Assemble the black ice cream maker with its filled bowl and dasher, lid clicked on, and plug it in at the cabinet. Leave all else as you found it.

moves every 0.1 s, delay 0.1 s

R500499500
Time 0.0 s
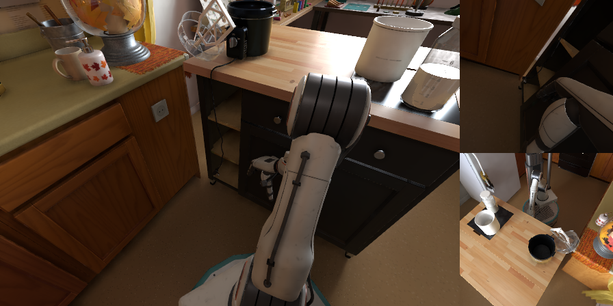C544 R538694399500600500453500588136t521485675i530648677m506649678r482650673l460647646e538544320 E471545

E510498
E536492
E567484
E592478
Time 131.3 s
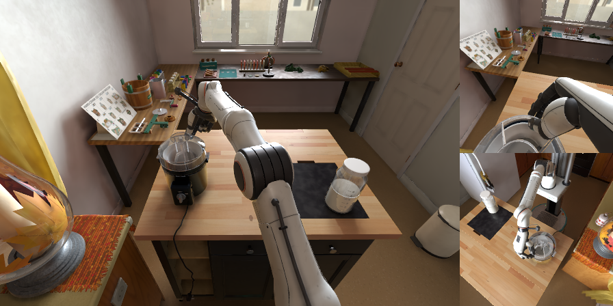C537 R456630455453588490513517598000t521554676i533572677m509577678r486557589l470556581e519570329 E500538

Rt501514495r500501496
Rr500501496l500501497
Rr500501496l500501497
hold
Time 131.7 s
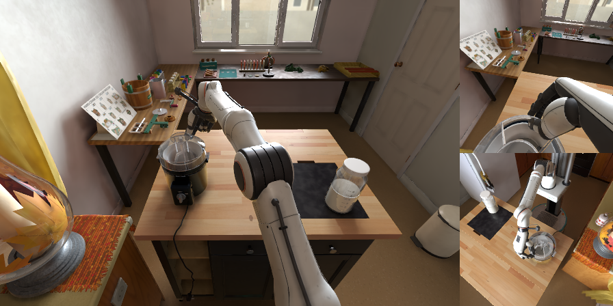C537 R456630455453588490513517598000t521553676i533572677m509577678r486558585l470557577e519570329 E500538

R501497499r499501496l500501497
R501496499
hold
R502496499r500502499l500501498
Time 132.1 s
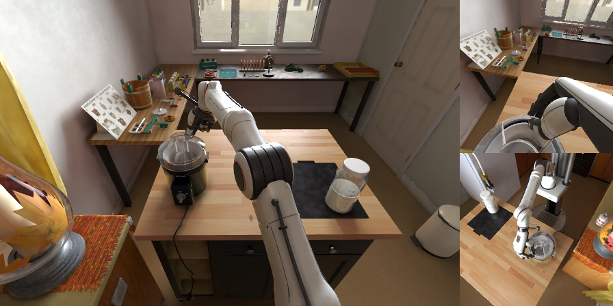C537 R456630455453588490513518598000t521553676i533572677m509577678r486559581l469558573e519570329 E500538

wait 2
Rt501507498i499498499m499497498l500500501
Rt500501500i500499500m500499500r500499500
Rt500499500i500501500m500501500
Rt500499500i500502500m500502500
Rt500499500i500503500m500503500
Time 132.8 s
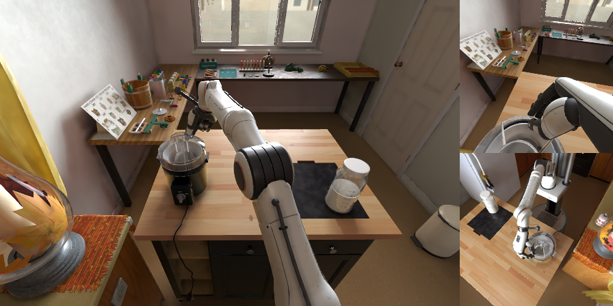C537 R456629455453588491513517598002t521552677i533572677m509577678r486559580l468559573e519570329 E500538

Rt501498500i500503500m500503500
Rt501492500i500512501m500508500r500499505l500499502
Rl501497507
Rt500496500i500509501l501498504
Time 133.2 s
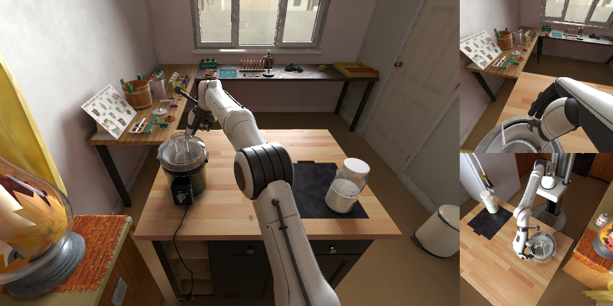C537 R456629455453588490513517598015t521546677i533581678m509584678r486558583l468558574e519570329 E500538

Rt500501500r500499508l502497505
R502492499t500499500i500505500m500504500l501498504
R503481499r500499506l501498504
R505469497r500500503
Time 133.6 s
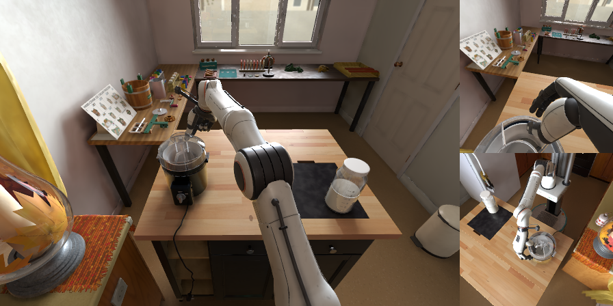C537 R456628455453588490513518598021t521545677i533587678m509588678r486557590l470555581e519570329 E500538

R505463495500500499500l500501502
R504461489501499498500
R503463479501499497500
R502466467501498496500l501500501
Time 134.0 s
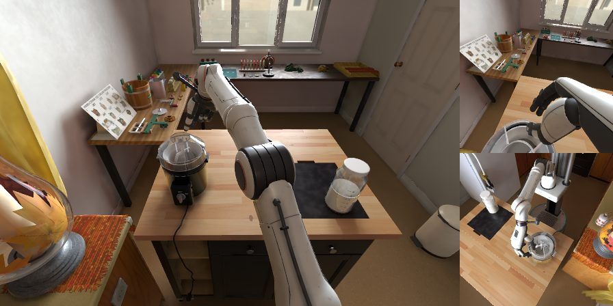C538 R458614453454588491513517598026t521543677i533590678m509591678r486557593l469555584e520568327 E500538

R502471459501498495500
R501479452501498494500t500494500i500505500m500505500
R502489449501498493500t500489500i500511500m500511500
R503498449501497493500t500487500i500513500m500513500
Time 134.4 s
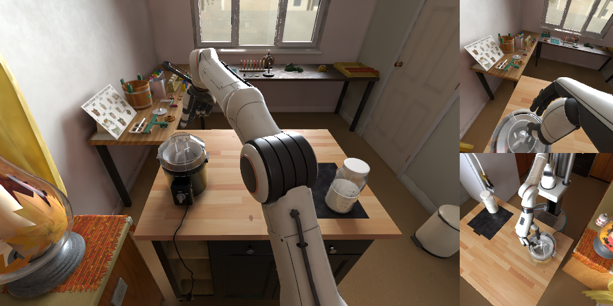C537 R458602437460591492512514598028t521542677i533591678m509592678r486557593l470555584e522552312 E500538

R503503448501497494500
R502505445501497494500
R501506444501498493500
R500507446500498493500
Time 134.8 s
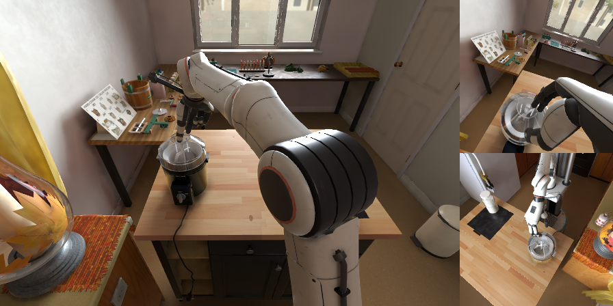C537 R459603415468595494510509599054t521529677i533604678m509604678r486557593l470555584e527540292 E500538

R500510446500497493500
R500512448500497494500
R500516448500498494500
R501518450500498494500
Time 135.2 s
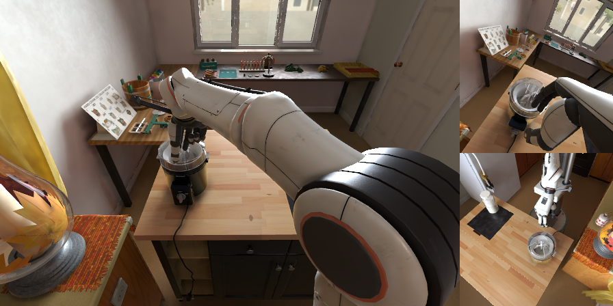C537 R459608390478598496508506600054t521529677i533604678m509605678r486557593l470555584e535534272 E500538

R502521451500498494500
R502523451500498494500
R502525453500498494500
R502527454500497495500
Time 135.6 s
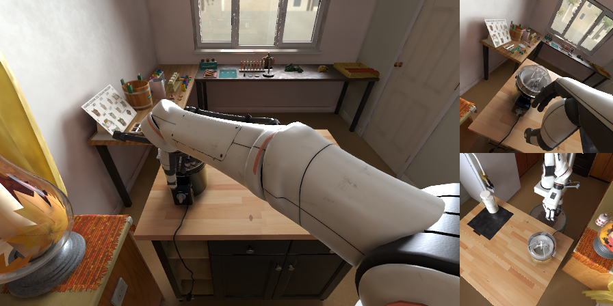C537 R460616371486599497506504600054t521529677i533604678m509605678r486557593l470555584e540534263 E500538

R501529454500497495500
R500529455500498495500
R500529456500498495500
R500527458500498496500
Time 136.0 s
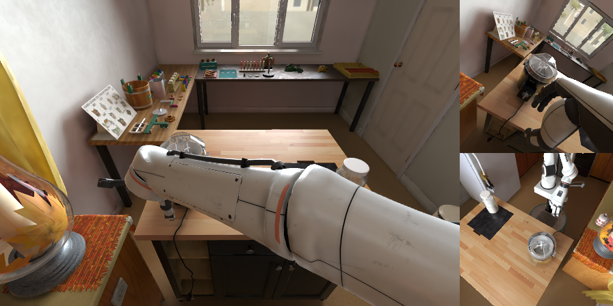C537 R460630350494600499503501600054t521529677i533604678m509605678r486557593l470555584e548534257 E500538

R500524463500499496500
R500519471500499497500
R500515479499499498500
R501509486499499498500
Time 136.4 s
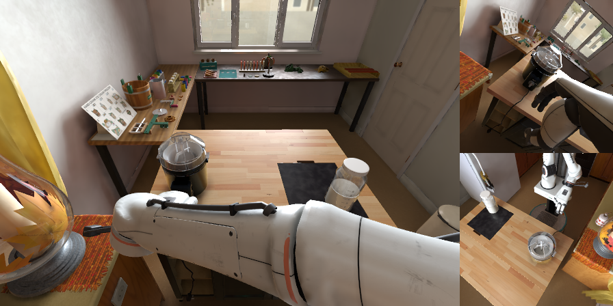C537 R460639336499600501501499600054t521529677i533604678m509605678r486557593l470555584e550534257 E500538

hold
hold
hold
hold
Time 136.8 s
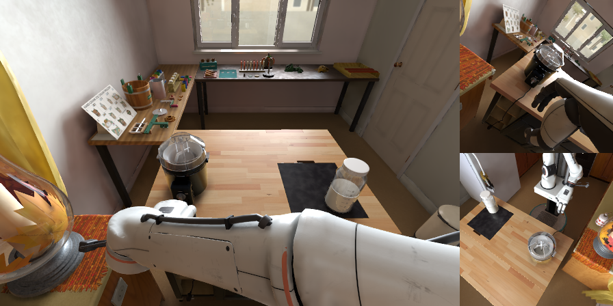C537 R460641333501600501501499600054t521529677i533604678m509605678r486557593l470555584e549534258 E500538

R501500500
R501501501
hold
hold
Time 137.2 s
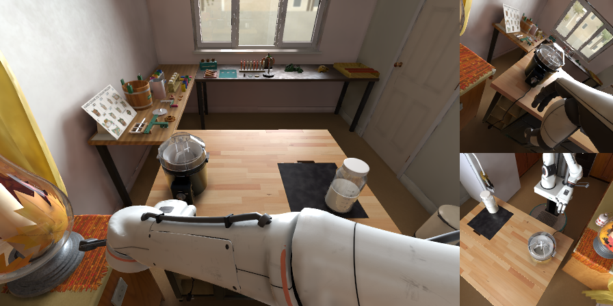C537 R460641333501600500501500600054t521529677i533604678m509605678r486557593l470555584e549534258 E500538

R501499500
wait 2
R501502500
R501506500e500506500
R501511500e501513499
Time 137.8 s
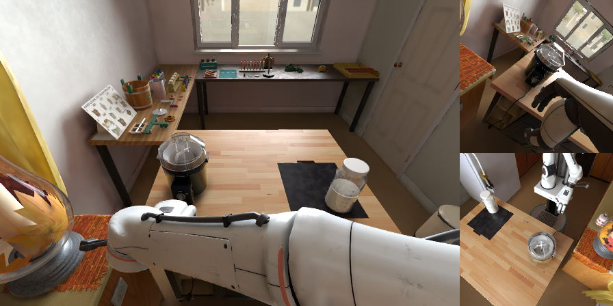C537 R460642333501600500500500600054t521529677i533604678m509605678r486557593l470555584e549534258 E500538

R501514500e501517499
R501518500e501519500
R501522500e499521500
R501526500e498521501
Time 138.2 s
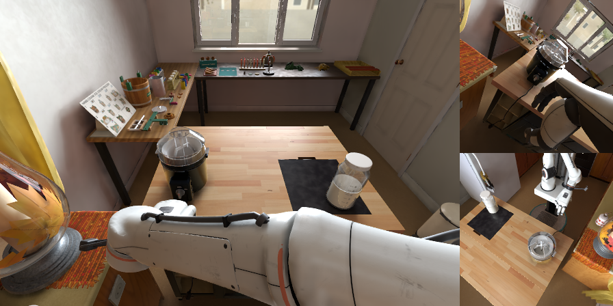C537 R460642333501600500500500600054t521529677i533604678m509605678r486557593l470555584e549533258 E500538

R501525500e499521501
R502523500e500521500
R501518500e501521499
R501518500e501521499
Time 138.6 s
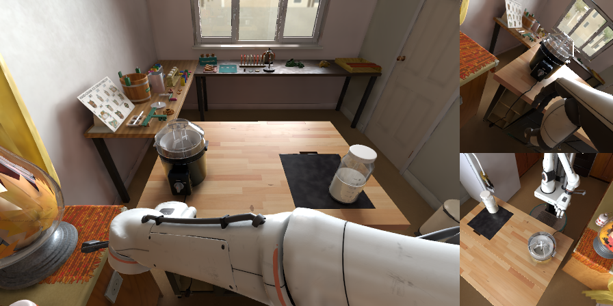C537 R460643333501600500501500600054t521529677i533604678m509605678r486557593l470555584e548533258 E500538

R501520500e501521500
R501521500e500521500
R501522500e500521500
R501520500e501521500
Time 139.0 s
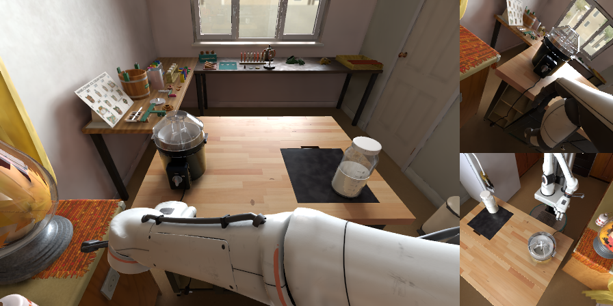C537 R460643333501600500501500600054t521529677i533604678m509605678r486557593l470555584e548534258 E500538

R501520500e501521500
R501521500e500521500
R501520500e500521500
R501520500e501521500
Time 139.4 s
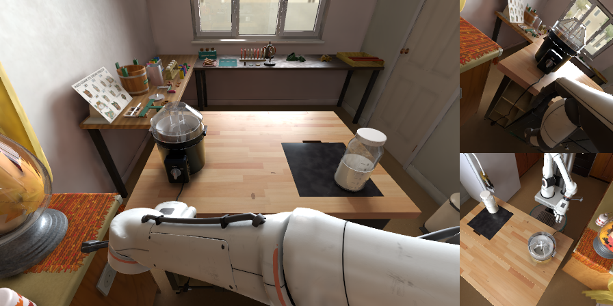C537 R460643333501600500501500600054t521529677i533604678m509605678r486557593l470555584e548534258 E500538

R501521500e501521500
R501521500e500521500
R501518500e501520499
R501518500e501521499
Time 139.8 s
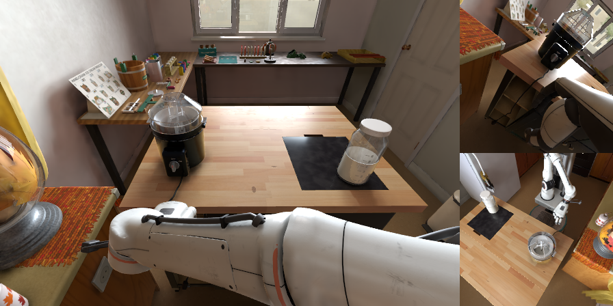C537 R460643333501600500500500600054t521529677i533604678m509605678r486557593l470555584e548533258 E500538

R501519500e501521500
R501520500e500521500
R501521500e500521500
R501522500e500521500
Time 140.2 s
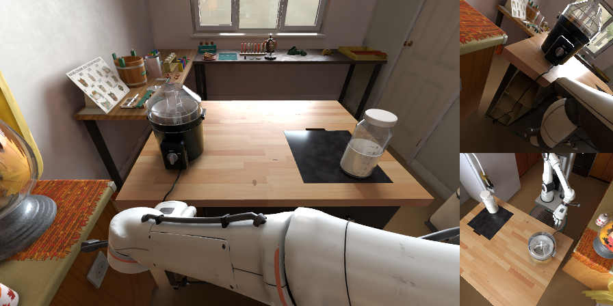C537 R460643333501600500500500600054t521529677i533604678m509605678r486557593l470555584e548533258 E500538

R501520500e501521500
R501518500e502521499
R501514500e503521498
R501510500e503516499
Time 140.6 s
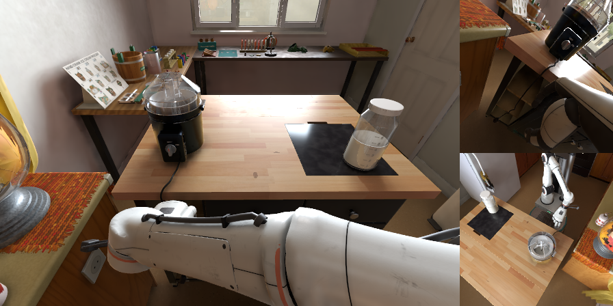C537 R460642333501600500500500600054t521529677i533604678m509605678r486557593l470555584e548533258 E500538

R501506500e501508499
hold
hold
R498511501500499499500
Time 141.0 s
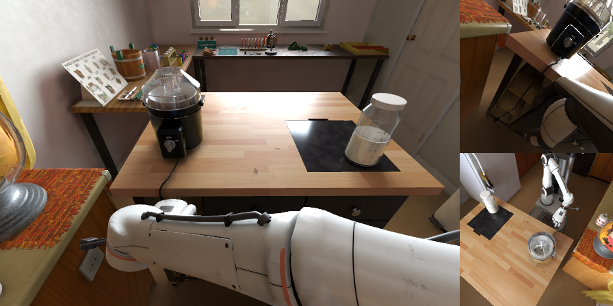C537 R460641333500600500501500600054t521529677i533604678m509605678r486557593l470555584e549534258 E500538

R495522502500497497500
R491534503500495494500
R489541503500494493500
R488548503500493492500
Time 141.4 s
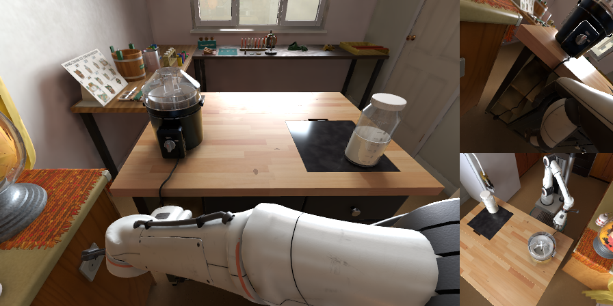C537 R457655334509600500494500600054t521529677i533604678m509605678r486557593l470555584e536534264 E500538

R487550504500493492500
R486551504500493493500
R486551504501492493500
R487553504501492492500
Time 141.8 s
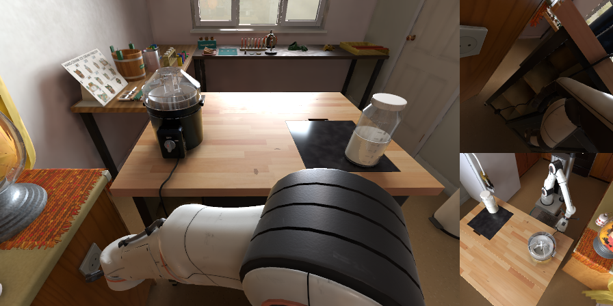C537 R451677336522598501483502599054t521529677i533604678m509605678r486557593l470555584e514539274 E500538

R486552505501492492500
R484552505501492492500
R483551505501492492500
R484551506500491492500
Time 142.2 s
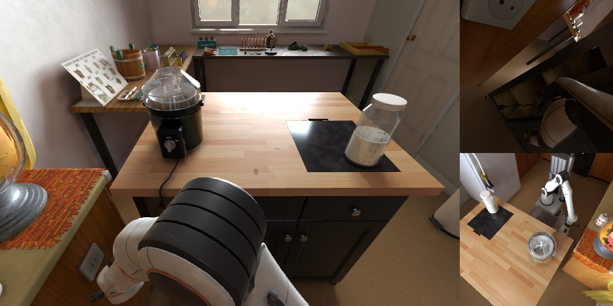C537 R446697338533594504474505596054t521529677i533604678m509605678r486557593l470555584e497548280 E500538

R485551506500491491500
R485553507501490490500
R486552507501489489500
R488549507501487488500
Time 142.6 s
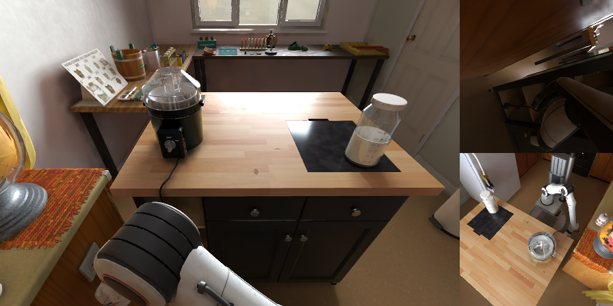C537 R440723342549586510460512591054t521529677i533604678m509605678r486557593l470555584e474571288 E500538

R491546508501487488500
R493541509501487487500
R494536509501488487500
R495531509500488488500
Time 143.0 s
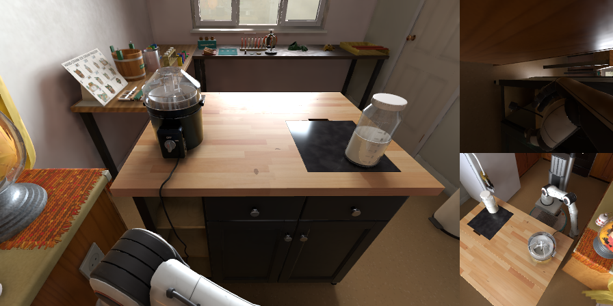C537 R438739346562576520449520584054t521529677i533604678m509605678r486557593l470555584e466587290 E500538

R496528509500487487500
R496526510501487487500
R496524509501487488500
R496522508500488489500
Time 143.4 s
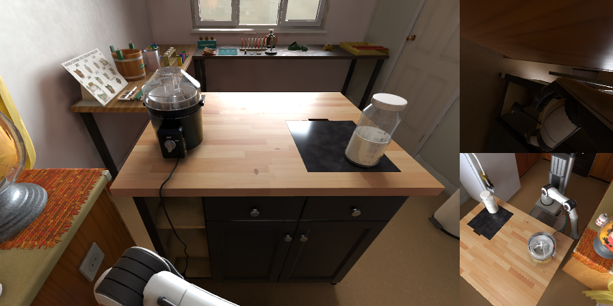C537 R437751350572562532441532574054t521529677i533604678m509605678r486557593l470555584e460604291 E500538

R497518507500490490500
R498514505500493493500
R499510504501495496500
R500504502501497498500
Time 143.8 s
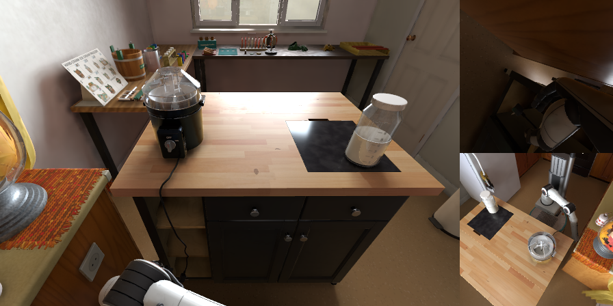C537 R436758354576551541437541566054t521529677i533604678m509605678r486557593l470555584e458618291 E500538

hold
hold
hold
R499509500500499500500t500501500i500499500m500499500
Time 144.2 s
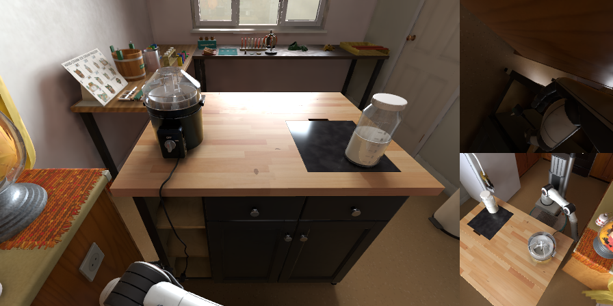C537 R436758354576550543436541565054t521529677i533604678m509605678r486557593l470555584e458619291 E500538

R497518501
R499523501500498499500
R499523501501497499500
R503521502501498499500
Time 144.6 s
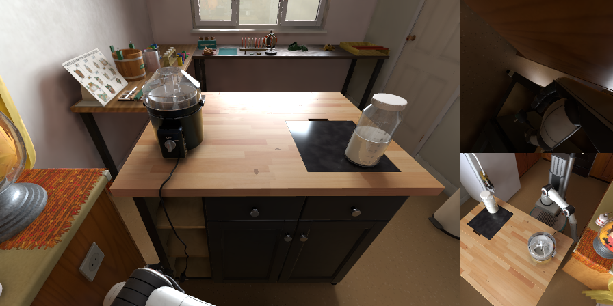C537 R435766355575549544436542564052t521530677i533603678m509604678r486557593l470555584e458626291 E500538

R506516504502498499500
R509513506502498499500
R511512506501498499500
R512511506501499499500
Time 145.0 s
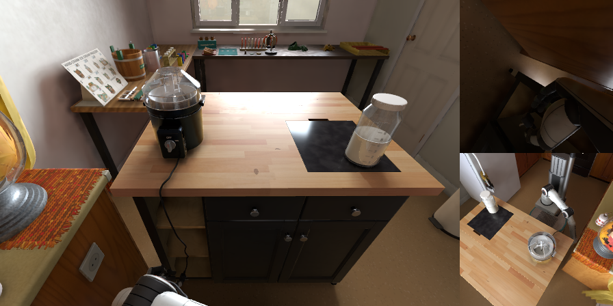C537 R438773357576546547435542563052t521530677i533603678m509604678r486557593l470555584e459635291 E500538

R510510506502499499500
R507506503
hold
R500499500
